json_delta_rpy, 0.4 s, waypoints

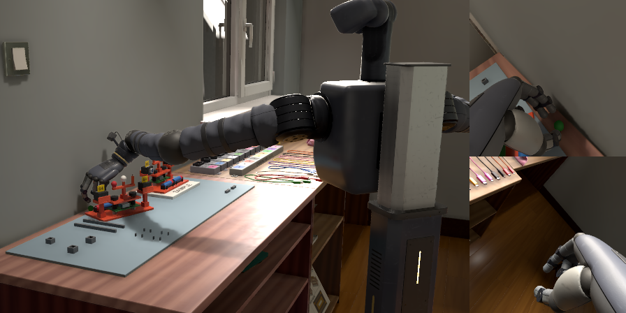R 573 -499 211, -4 -8 -100, 81 -59 1, 13, tips 15 27 124, 15 66 126, 7 44 74, -10 40 66, -22 39 60. L 592 641 46, 20 20 -96, 43 -90 -10, 25, tips 15 -27 124, 24 -67 125, 6 -67 125, -10 -40 66, -22 -39 59. Base. Camera -1165 890 551, 90 -38 -21, -38 -92 2

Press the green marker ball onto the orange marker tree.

{"right": {"position": {"x": -0.4, "y": -0.1, "z": 0.1}, "grip": 0.12, "thumb": {"thumb_x": -0.1, "thumb_y": -0.2, "thumb_z": 0.0}, "index": {"index_x": 0.0, "index_y": 0.2, "index_z": 0.0}, "middle": {"middle_x": -0.1, "middle_y": -0.1, "middle_z": -0.2}, "ring": {"ring_x": 0.0, "ring_y": 0.1, "ring_z": 0.0}, "little": {"little_x": 0.3, "little_y": 0.0, "little_z": 0.0}}, "left": {"position": {"x": -1.1, "y": 3.0, "z": -7.8}, "rotation": {"roll": 0.4, "pitch": -0.1, "yaw": 1.2}, "thumb": {"thumb_x": 0.0, "thumb_y": 0.8, "thumb_z": 0.0}, "index": {"index_x": 0.0, "index_y": 0.1, "index_z": 0.0}, "ring": {"ring_x": 0.0, "ring_y": 0.1, "ring_z": 0.0}, "little": {"little_x": 0.3, "little_y": 0.0, "little_z": 0.0}}}
